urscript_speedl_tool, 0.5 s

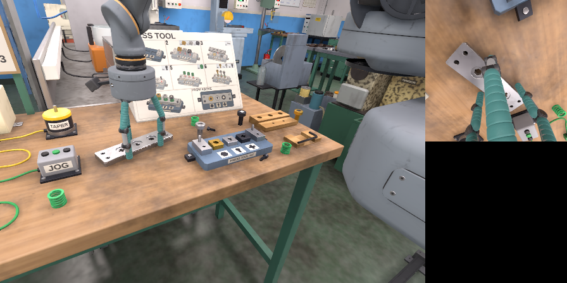R -173 318 513, 0 100 0, 74 0 -67, 92. Camera 335, 3 50 87, 100 -7 0

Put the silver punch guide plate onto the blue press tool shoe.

speedl(in_tool([0.000, 0.000, 0.006, 0.00, 0.00, 0.00]), a=5)
rq_move(125)
